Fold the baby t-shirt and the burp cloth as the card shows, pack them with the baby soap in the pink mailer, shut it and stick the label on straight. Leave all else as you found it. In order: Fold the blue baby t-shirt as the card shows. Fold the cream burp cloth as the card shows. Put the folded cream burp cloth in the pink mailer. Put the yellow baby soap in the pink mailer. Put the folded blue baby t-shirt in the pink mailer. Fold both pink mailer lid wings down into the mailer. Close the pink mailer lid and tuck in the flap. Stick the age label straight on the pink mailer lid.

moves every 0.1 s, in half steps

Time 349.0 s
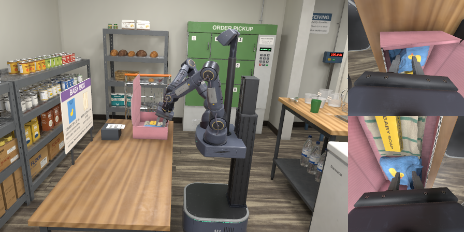C517 R482647684466591477594534498032e533558760 L481647659467591525406466502032e552546608

R510470502 L510470502
R504468500501500497500 L507470501501500497500
R504466500501500497500 L504466500499500498500
R504466500499500498504 L502464499499500498504
R496452502 L497452499
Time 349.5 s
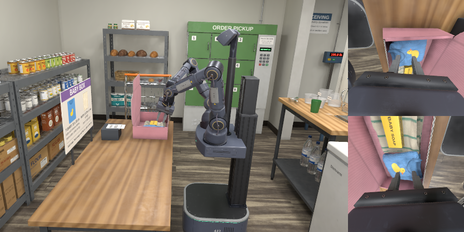C517 R483637684469592476595531498032e537556762 L483637659470592525405469502032e557545607

R491438500500500500508 L491438500500500500508
R488430499 L487432502
R488434499 L487434502
R494462501 L494462501
hold
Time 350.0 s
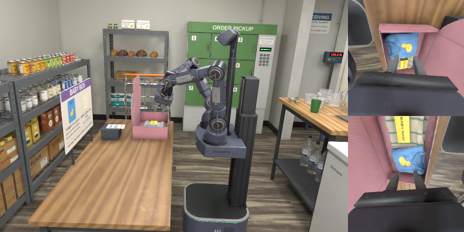C517 R481623684469592476595531498040e541554762 L480623659470592525405469502040e561545606

L503498501
hold
R503498501
hold
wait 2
R497490517499500498500e503506514 L497504504500486496504
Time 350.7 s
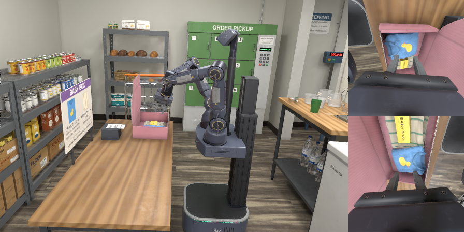C517 R481623685469592476595531498040e541554763 L480623659470592525405469501040e561545606

R494482537496500497500 L492508506500470491507
R490478547496500496500 L491510509502464490500
R491476545496498497503 L493508508502466490510
R492478542496498497500 L494508505500466491500
R493478544496500497500 L494508505500466491504
